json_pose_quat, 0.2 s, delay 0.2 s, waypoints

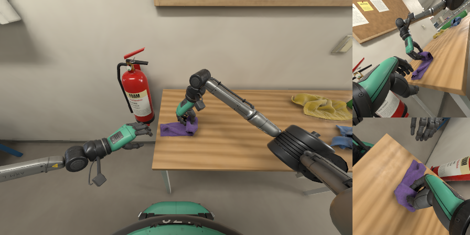R 476 -68 881, -1 -41 -91, 4 91 -41, 7, tips 16 41 123, 21 62 126, 4 63 125, -13 59 122, -27 60 109. L 382 130 885, 38 -47 -79, -51 61 -61, 44, tips 15 -18 124, 21 -77 125, 4 -76 125, -12 -77 121, -27 -78 109. Base. Head 0 43. Camera 126 0 1316, 66 0 -75, 0 -100 0
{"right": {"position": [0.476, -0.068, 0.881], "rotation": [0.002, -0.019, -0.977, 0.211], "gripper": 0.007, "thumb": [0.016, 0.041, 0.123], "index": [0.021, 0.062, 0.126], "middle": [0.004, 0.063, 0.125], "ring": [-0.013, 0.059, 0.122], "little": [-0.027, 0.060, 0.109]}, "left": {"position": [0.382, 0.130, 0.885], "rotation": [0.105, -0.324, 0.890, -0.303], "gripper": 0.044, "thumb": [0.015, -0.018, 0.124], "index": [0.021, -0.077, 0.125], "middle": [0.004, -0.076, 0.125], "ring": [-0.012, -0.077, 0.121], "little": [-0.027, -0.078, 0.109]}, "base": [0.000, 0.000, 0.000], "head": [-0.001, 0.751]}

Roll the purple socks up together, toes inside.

{"right": {"position": [0.474, -0.034, 0.864], "rotation": [-0.009, 0.020, -0.941, 0.336], "gripper": 0.000, "thumb": [0.017, 0.053, 0.117], "index": [0.020, 0.052, 0.122], "middle": [0.004, 0.061, 0.124], "ring": [-0.013, 0.058, 0.122]}, "left": {"gripper": 0.045, "thumb": [0.015, -0.017, 0.124]}}
